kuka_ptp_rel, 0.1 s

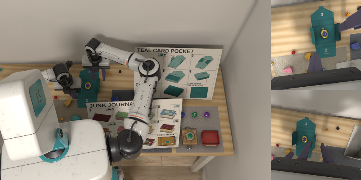R joints 89 30 -101 79 -84 79 -120, 518 -157 883, -7 4 -100, -20 -98 -3, 43. L joints 81 9 -96 83 -97 80 -117, 450 -15 853, -1 -2 -100, -20 -98 3, 0. Torso joints 385. Base. Camera -191 -219 2151, 43 -8 -90, -20 -98 -1

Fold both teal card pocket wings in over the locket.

R: PTP_REL {A1 -0.36, A2 -2.74, A3 0.30, A4 -3.64, A5 0.61, A6 0.76, A7 -0.87}
R: GRIP(73.6)
L: PTP_REL {A1 -0.36, A2 -1.49, A3 -0.52, A4 1.65, A5 -0.75, A6 0.17, A7 3.31}
L: GRIP(0.5)
